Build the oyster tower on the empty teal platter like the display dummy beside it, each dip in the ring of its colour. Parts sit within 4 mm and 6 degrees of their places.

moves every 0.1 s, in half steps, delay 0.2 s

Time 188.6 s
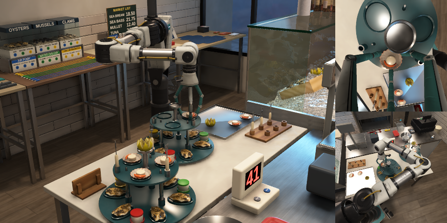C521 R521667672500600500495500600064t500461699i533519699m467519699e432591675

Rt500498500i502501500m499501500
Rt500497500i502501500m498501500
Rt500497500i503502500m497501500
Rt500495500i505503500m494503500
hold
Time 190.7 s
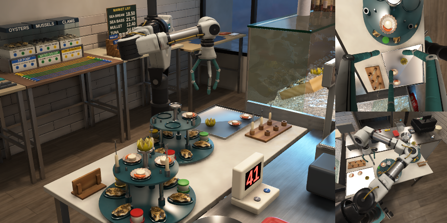C521 R544643693500600500488500599079t500454699i540523699m460523700e462585667

R607540601501490497500e632500515
R600564595501490497500e621506521
R587588585502490499500
R573610572500488500500
R559624558499490498500
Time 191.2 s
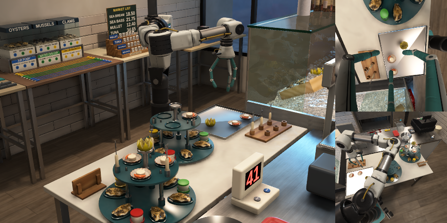C521 R568649715499600500481500598079t500454699i540523699m460523700e493583669

R544638543501490497500
R528640532501492497500
R517636521501492497500
R510616513499492498500
R503590507e509534507
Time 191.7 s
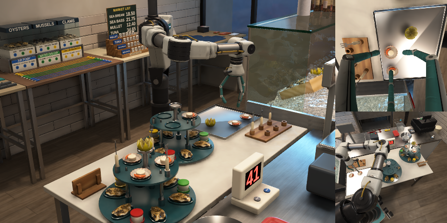C521 R581676726499600500474500597079t500454699i540523699m460523700e511592674

R500558504
hold
R499510503
R499500503
hold
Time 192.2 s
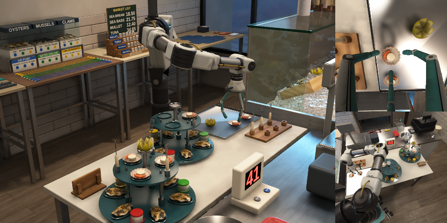C521 R582694728499600500471500596079t500454699i540523699m460523700e514599676

hold
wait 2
R498510501
R498522501
R498532501
R498532501
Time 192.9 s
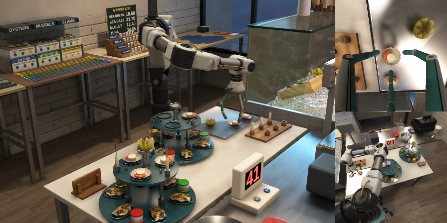C521 R582696728500600500471500596079t500454699i540523699m460523700e514599676

R497524503
hold
hold
hold
hold
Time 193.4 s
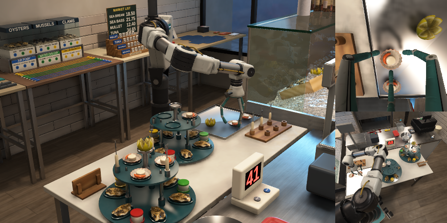C521 R582701728499600500471500596079t500454699i540523699m460523700e514602677

hold
hold
R498498501
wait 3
Rt500503500i498499501m503499500
Rt500508500i493496501m508496500
Rt500502500i497499500m503498499
Rt500503499i495498499m504497499
Rt500504500i496498500m503498500
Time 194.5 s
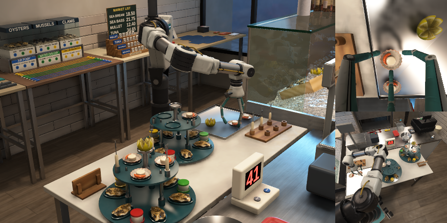C521 R582701727500600500471500596072t500458700i537521700m463521700e514602677

Rm504498500
Rt500500501i499499500m501500500
Rt500501499i496498499m504498499
Rt500502499
hold
R499494503m503499500
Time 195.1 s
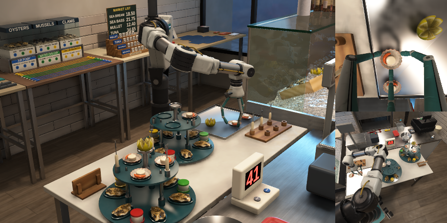C521 R582701727500600500471500596065t500461700i533519700m466519699e514602677

R499476503
R499452503500502500500m503498500
R496416500500506500500i497499500
R492386497500512500500
R483360490500516500500e463442479
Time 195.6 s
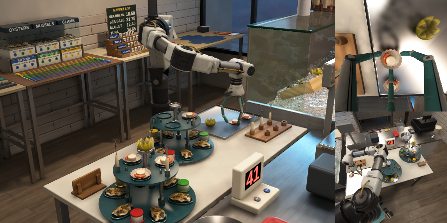C521 R582698727500600500471500596064t500461699i533519699m467519699e514601676

R475350482500518500500e453436476
R461348469500520500500
R449354456500520500500
R435366442500522500500
R422380431500522500500
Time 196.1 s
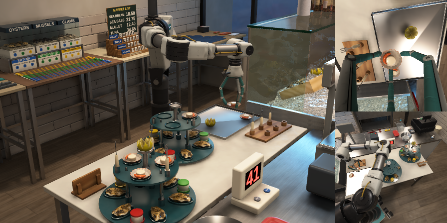C521 R578671724500600500482500598064t500461699i533519700m466519700e506590672

R408400419499524503500
R399418408499524503500
R392438402499524503500
R388456397501524502500
R384472397501522502500
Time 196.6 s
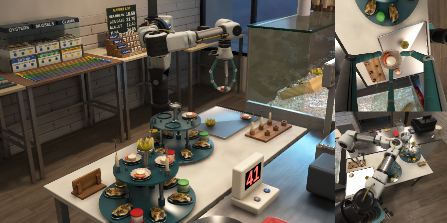C521 R562647708501600500498500600064t500461699i533519700m467519700e484584667

R382484393499524503500
R382492393498524501500
R384496392498524501500
R382496393498522501500
R382496393498522501500
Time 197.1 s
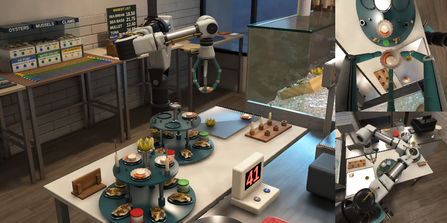C521 R538641685500600500516500599064t500461699i533519700m466519700e453587668

R384498392498520501500
R385500394498520501500
R392520402499518503500i497498499m503499499
R406546413498516501500
R436580444
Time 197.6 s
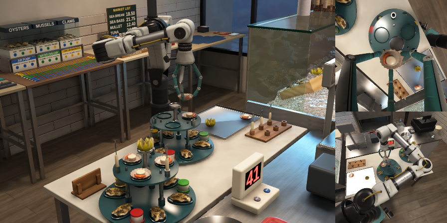C521 R514641661501600500531500595064t500461699i533519700m467519700e428590677

R467604473498506501500
R489598494
R501578502
R502544504
hold
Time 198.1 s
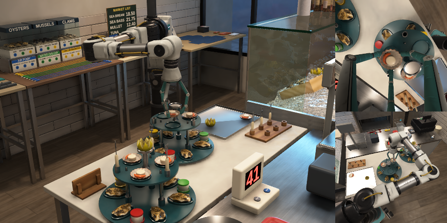C521 R501657649500600500538500592064t500461699i533519699m467519699e418590683

hold
hold
hold
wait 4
R501496502
hold
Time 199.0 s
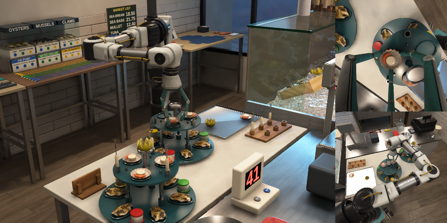C521 R501663649500600500538500592064t500461699i533519699m467519699e418590683

hold
R502504504
R502512506
R502518506
R502518504
R501512502
hold
Rm502498500
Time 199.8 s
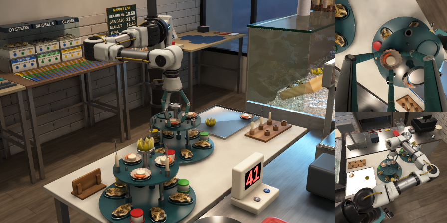C521 R501666649500600500538500592064t500461699i533519699m467519699e418590683

hold
hold
R500498504t500501500i499499500m502499500
Rt500501500i501500500m501500500
Rt500499500m499501500
Rt500498500i501501500
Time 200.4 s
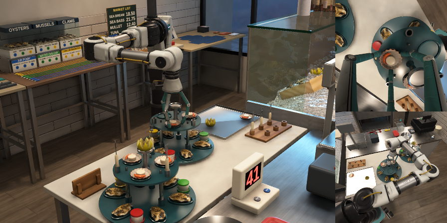C521 R501667649500600500538500592065t500461699i533519699m466519699e419590683

Rt500497500i502501500m498501500
Rt500497500i503502500m497502500
Rt500495500i505503500m495503500
hold
Ri503502500
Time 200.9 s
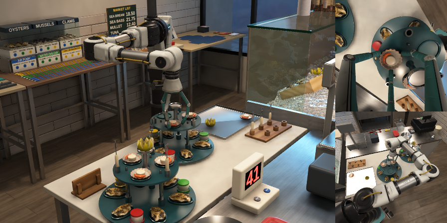C521 R501667649500600500538500592072t500457699i536521699m463521699e418590683

Rm499501500
R499486503
R499468503
R499438503
R502406504e503502497
R512388514500496500500e512504488
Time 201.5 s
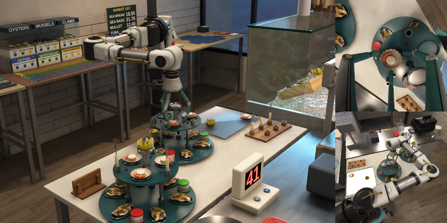C521 R501665649500600500538500592079t500454699i540523699m460523699e418590683

R534388536500486500500
R560412562500474500500
R586448588500464500500
R603478602501460502500
R609494611501456502500
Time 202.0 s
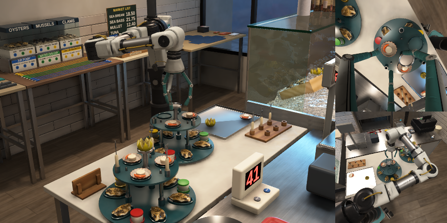C521 R506645654500600499532500595079t500454699i540523699m460523699e422590680

R611498612501454502500
R611498612500452500500
R611498612502450499500
R609498613502450499500
R609498613502448499500
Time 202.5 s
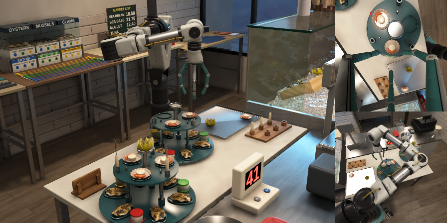C521 R528643676499600499500501600079t500454699i540523699m460523699e442588671

R609498613502448499500
R609500613501446497500
R609504613499446498500
R608510614499446498500
R607516612500446500500
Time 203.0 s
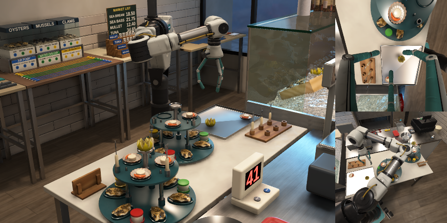C521 R552643699499600500463500593079t500454699i540523699m460523699e473588666

R606524610502446499500
R605534608502446499500
R602548605502448499500e620490544
R598562602499448498500
R590578593499450498500
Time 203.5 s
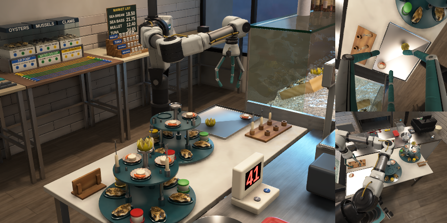C521 R575647722499600500429499571079t500454699i540523699m460523699e505591672

R581594586499450498500
R569612573501452497500
R557626559501454497500
R540632544501458497500
R526630531501462497500
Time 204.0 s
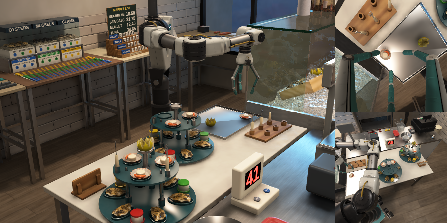C521 R594665741499600499408499540079t500454699i540523699m460523699e528594684

R515614520501468497500
R507588512499476498500
R502556506499486498500
R500528504
hold
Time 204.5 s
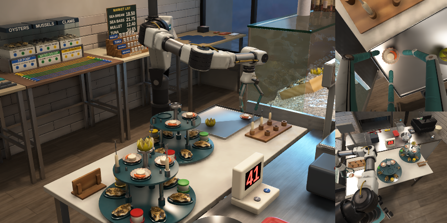C521 R601691747499600500401499514079t500454699i540523699m460523699e534606690

hold
hold
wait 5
R496498502
hold
hold
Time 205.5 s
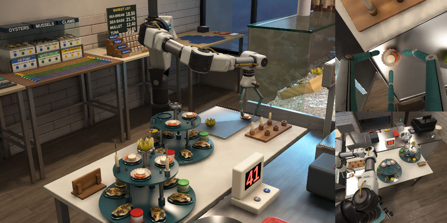C521 R601695748500600500401500512079t500454699i540523699m460523699e534608691

hold
hold
R497508508
R494520511
R494532511
R497534508
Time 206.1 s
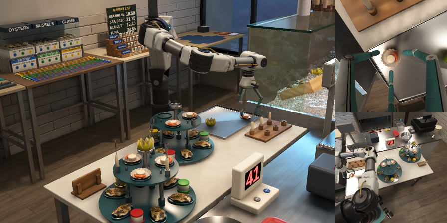C521 R600696748500600500401500512079t500454699i540523699m460523699e534608691

R500524504
hold
hold
hold
hold
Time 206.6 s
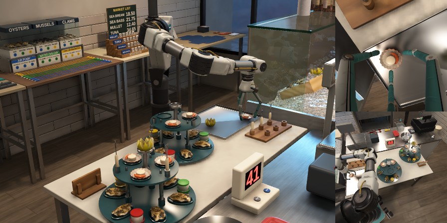C521 R600701749500600500401500512079t500454699i540523699m460523699e534611692

Rt500505500i495497500m505497500
Rt500511500i491495500m509495500
Rt500503500i496498500m504498500
Rt500500501
Rt500503500i496498500m504498500
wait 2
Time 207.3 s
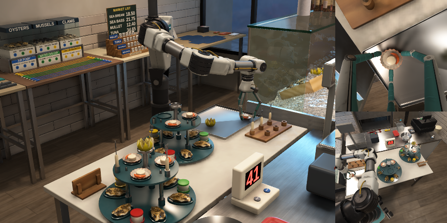C521 R600701749500600500401500512066t500461700i534520699m466520699e534611692

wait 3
R499486503
R499466503500502500500e497480493
R496434502500508500500
R493398499500518500500
R484370493500528500500
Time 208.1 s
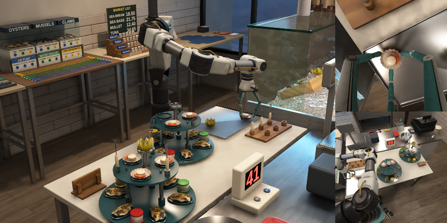C521 R600699749500600500401500512064t500462699i533519700m467519700e534610692

R473352487500536500500
R458348476500540500500
R443352467500542500500
R425364455498544501500
R411378446499544503500e417444446
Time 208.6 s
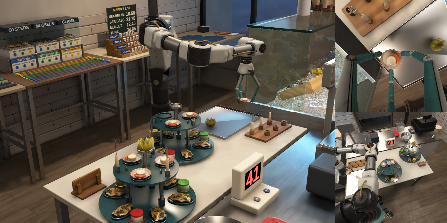C521 R597674746500600500405500531064t500462699i533519700m467519700e531598686

R396396437499546503500
R384412429501546502500
R375430424501548502500
R369448420501548502500
R365464419499550503500
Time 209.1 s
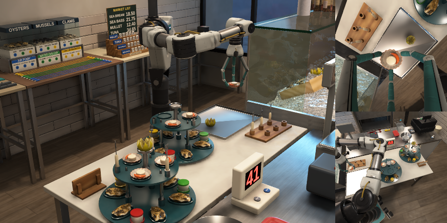C521 R578649734501600500420501561064t500462699i533519700m467519700e512587675

R364474418499550503500
R362484417498550501500
R362490417500548500500
R362496417501548502500
R363496416501546502500
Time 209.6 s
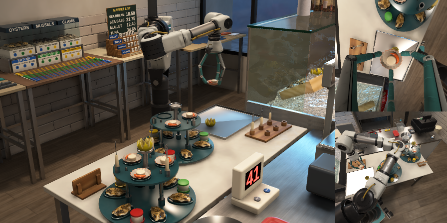C521 R550641716501600500447500585064t500462699i533519700m467519700e478587667

R363498416499546503500
R363498416499544503500
R362496417499544503500
R362496417498542501500
R368508421498540501500
